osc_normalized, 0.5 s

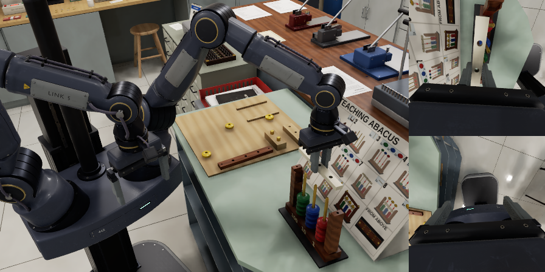R 308 16 1040, 0 0 -100, 0 -100 0, 110. L 493 435 962, 0 0 -100, -35 -94 0, 19. Base. Camera 927 -244 1613, -67 48 -57, 63 77 -9

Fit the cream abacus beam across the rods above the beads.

[0.000, 0.000, 0.000, 0.000, 0.000, 0.000, -1.00, 0.104, -0.183, -0.080, -0.138, 0.017, 0.001, 1.00, 0.000, 0.000, 0.000]
